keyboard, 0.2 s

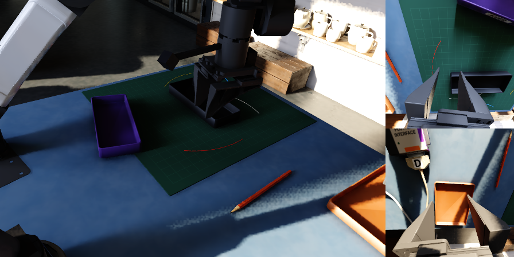R 321 272 263, -7 100 -2, -76 -4 65, 75. L 47 312 502, -1 100 0, -40 0 92, 45. Camera 1139, 5 59 81, 100 -8 0

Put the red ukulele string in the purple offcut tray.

L> d18 f16 s19 e2
